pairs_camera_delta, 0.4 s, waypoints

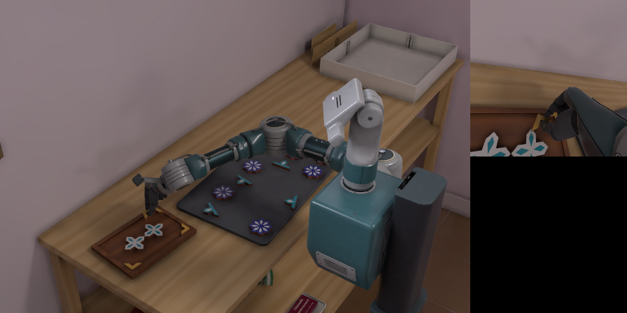R -254 155 1847, -24 83 50, -37 -55 75, 0, tips 15 36 124, 16 55 125, 6 45 62, -10 43 56, -22 42 51. Base. Camera 2091, 0 -82 -58

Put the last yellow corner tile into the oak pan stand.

position x=-85 y=+44 z=-59 rotation rx=-0.3 ry=-15.8 rz=-10.6 thumb thumb_x=+2 thumb_y=+12 thumb_z=-4 index index_x=+2 index_y=-11 index_z=-4 middle middle_x=+0 middle_y=+0 middle_z=+0 ring ring_x=+0 ring_y=+0 ring_z=+0 little little_x=+1 little_y=+0 little_z=+1
